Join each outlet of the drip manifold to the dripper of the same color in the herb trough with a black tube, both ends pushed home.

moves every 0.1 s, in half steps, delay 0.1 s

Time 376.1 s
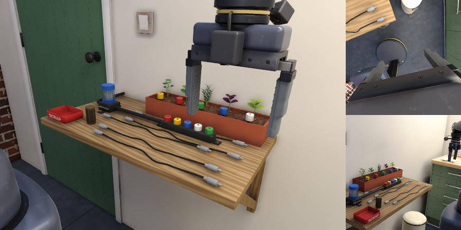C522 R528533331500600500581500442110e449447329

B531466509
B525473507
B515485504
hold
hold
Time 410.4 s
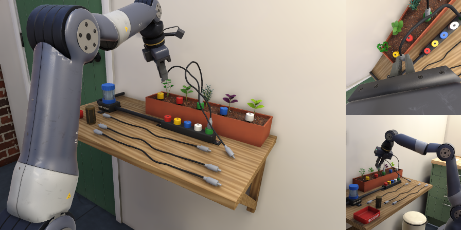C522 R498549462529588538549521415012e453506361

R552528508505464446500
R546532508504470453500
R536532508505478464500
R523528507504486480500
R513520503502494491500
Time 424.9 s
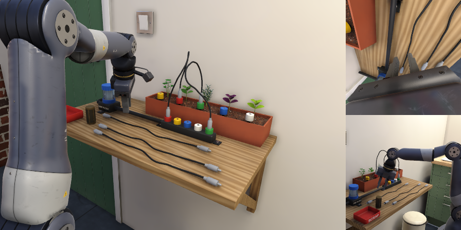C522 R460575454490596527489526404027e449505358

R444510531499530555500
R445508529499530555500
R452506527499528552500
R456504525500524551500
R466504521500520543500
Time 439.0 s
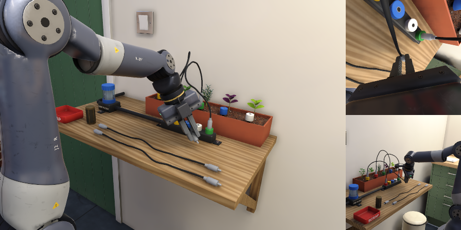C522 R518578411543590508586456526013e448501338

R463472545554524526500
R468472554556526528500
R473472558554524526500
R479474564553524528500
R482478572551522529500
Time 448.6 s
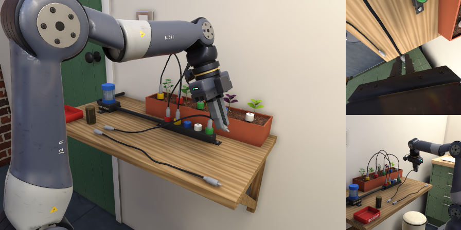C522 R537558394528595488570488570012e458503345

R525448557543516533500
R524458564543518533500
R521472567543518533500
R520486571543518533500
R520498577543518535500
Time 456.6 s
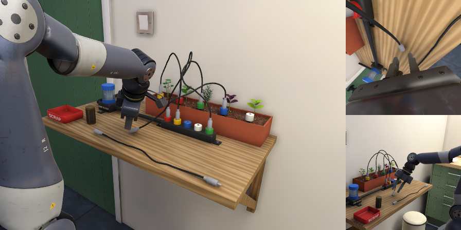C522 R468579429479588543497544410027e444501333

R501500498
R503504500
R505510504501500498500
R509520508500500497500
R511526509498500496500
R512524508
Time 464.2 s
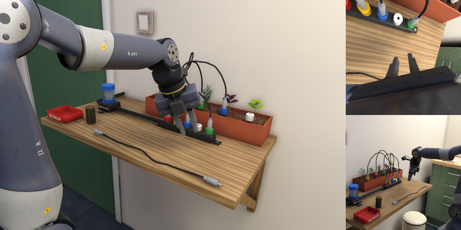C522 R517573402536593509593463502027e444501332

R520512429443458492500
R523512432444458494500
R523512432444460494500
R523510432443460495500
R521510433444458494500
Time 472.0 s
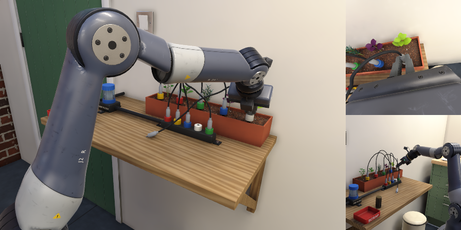C522 R564563429527569567592501462012e477509349

R498496499499492502500
R498494499500498500500
hold
hold
R498494499500500500515
hold
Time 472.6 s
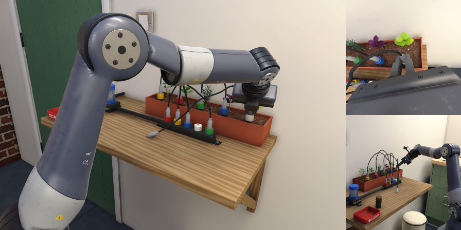C522 R564563429522570568595501468012e478510349

hold
hold
hold
hold
R498496496
R496490489
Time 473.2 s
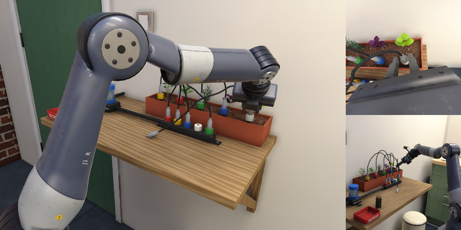C522 R564562429522570568595501468027e478510349

R491476476
R488460460
R477452445500502503500
R463454436496506507500
R444472437491514516500
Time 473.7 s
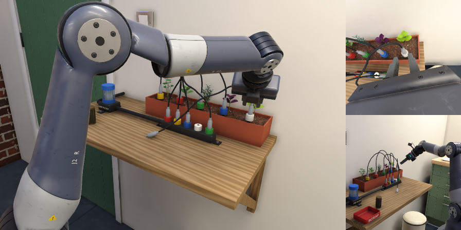C522 R559553417522571567594503466027e470505343

R420500443486522528500
R401524455483530538500
R393538467481534542500
R385544479479536545500
R383546493479536545500
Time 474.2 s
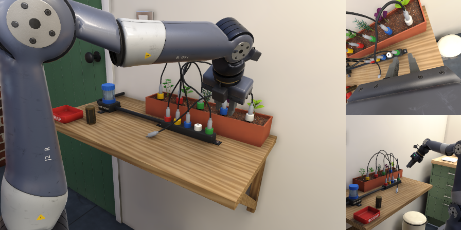C522 R532559406512586550575525439027e453501336

R386546509479536545500
R387544523480536547500
R390544534482536545500
R395544544482536545500
R400544550480534544500
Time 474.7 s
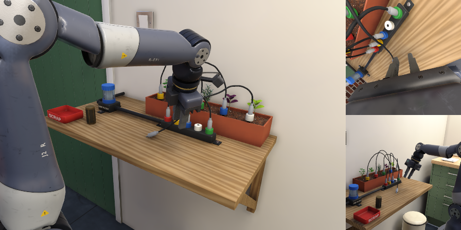C522 R502571413488593533535536414027e450501337

R408542553483534541500
R423534545487528533500
R447522533492520525500
R472512520495510514500
hold
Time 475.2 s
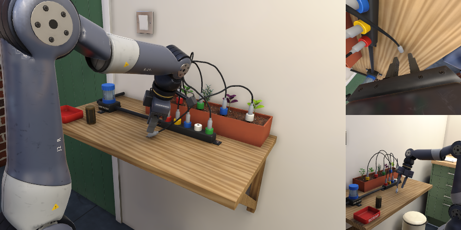C522 R484579424470591527506530405027e453502344

hold
R501498498502500501500
hold
hold
hold
R502504501
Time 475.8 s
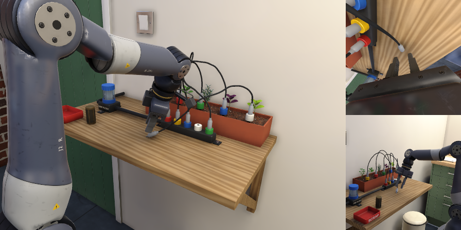C522 R484579424469591528505531405027e453502344

R503512503
R506520505
R509524508500500497500
R509524508
R508522507
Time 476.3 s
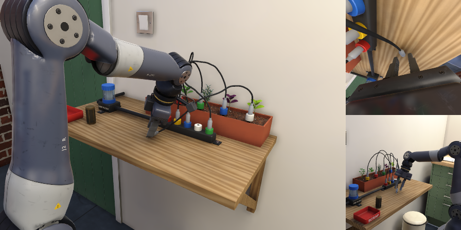C522 R486584426470591527506530405027e455503347

R505514504
R503508503
hold
R501500498
hold
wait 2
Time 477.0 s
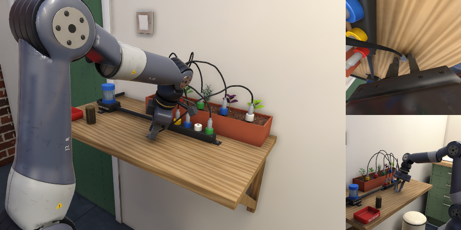C522 R487586426470591527506530405027e457503348

hold
hold
R501500498
hold
hold
R501500498500502500473
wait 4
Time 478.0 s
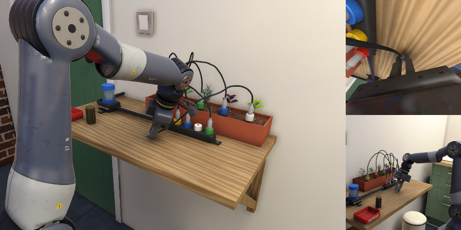C522 R487587426470591528505530405012e457503348

hold
R500494500
R500486500
R504476495502496494500
R511468491503494487500
R522464487506490476500
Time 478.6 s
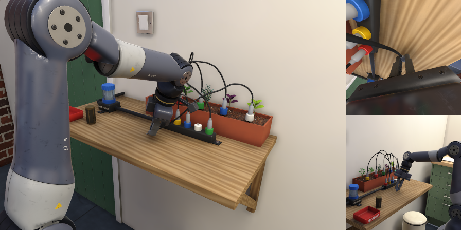C522 R488582426474592528509531405012e455503346

R533468484508484464500
R544472483510480455500
R553474488510478450500
R559476493509478447500
R562476499509476447500
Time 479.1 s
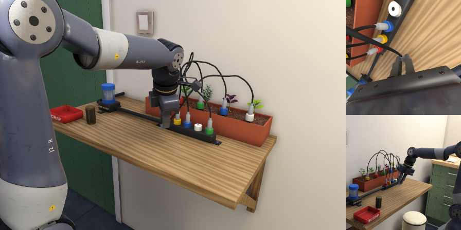C522 R501574422508594534539529413012e447501336

R564474503509476447500
R564474509509476447500
R563478516510478450500
R562482523508478451500
R553492525506482460500
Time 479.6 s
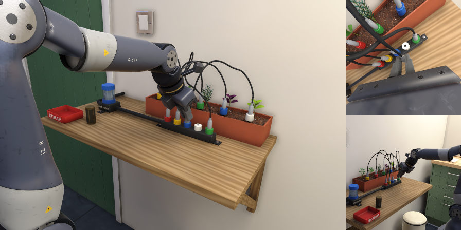C522 R518568426541578547567509426012e445501334

R540504524504488471500
R527510518503492484500
R513510509
R506506502
hold
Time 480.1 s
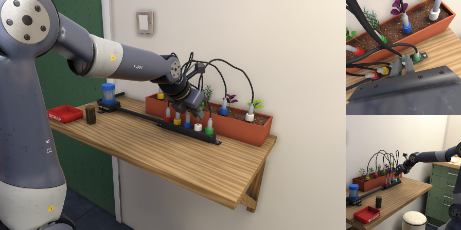C522 R525570430548571551573500431012e448501337

R500502500
hold
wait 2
R498504499498500499500
R498510499500500497500
R500510500
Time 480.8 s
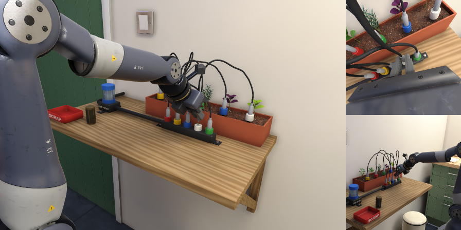C522 R524571430549571551573499431012e448501337

R500508500
R502518501499500502500
R503528500497498503500
R500536500496486505500
R502542501495472503500
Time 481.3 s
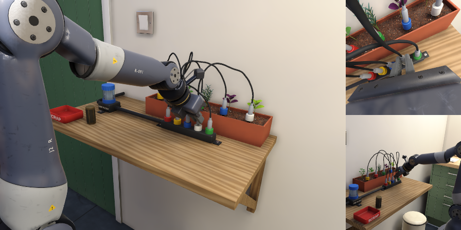C522 R524574430548571552574500433012e449501339

R502538501495466503500
R502538501493470505500
R502538501492494503500
R503536500492520503500
R500528500493532505500
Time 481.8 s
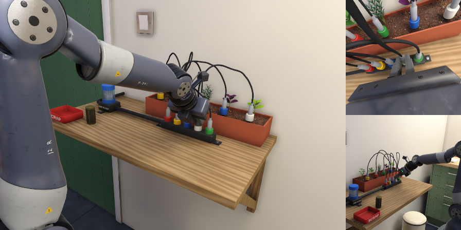C522 R524575430539570559584499446013e450501338

R500516500496532505500
R498504499497520503500
R498496499499506502500
R498494499
hold
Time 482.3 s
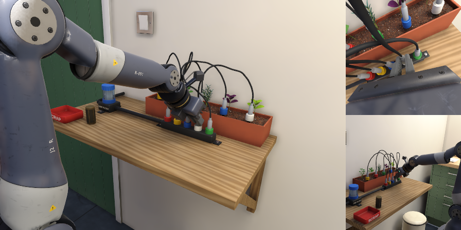C522 R525575430549571551573499431012e449501338

hold
R500494497503500500515
hold
hold
hold
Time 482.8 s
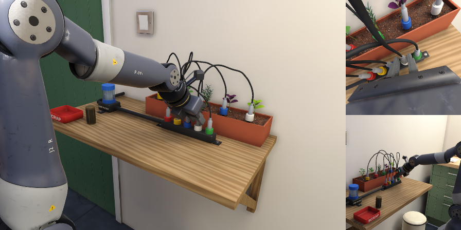C522 R524574430549570552573500431027e449501338

R497496497
R494492495
R488482487
R480470477
R471452469
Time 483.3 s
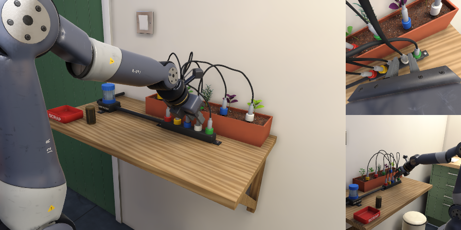C522 R522572428549570552573500431027e446501334

R466436462
R463428460
R466428462
R474442472
R482460481
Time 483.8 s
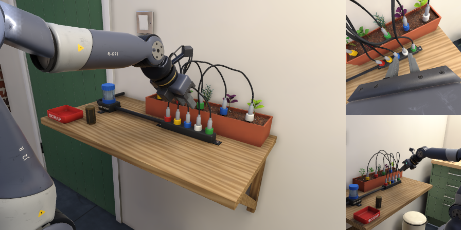C522 R513554418549570552573500431027e435501320

R491478489
hold
hold
hold
hold
hold
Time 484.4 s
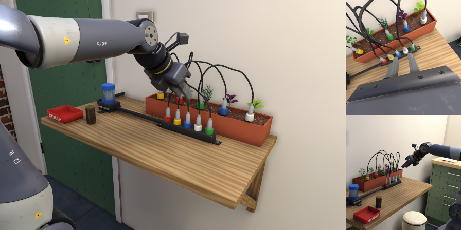C522 R511550417549570552573500431027e434502318

R502500501
hold
hold
hold
hold
hold
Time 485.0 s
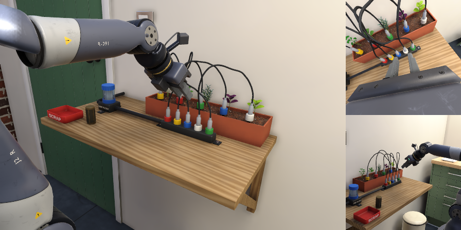C522 R511550417549570552573500431027e434502318

hold
hold
hold
hold
hold
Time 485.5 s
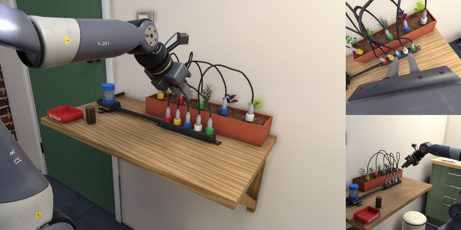C522 R511550417549570552573500431027e434502318

done
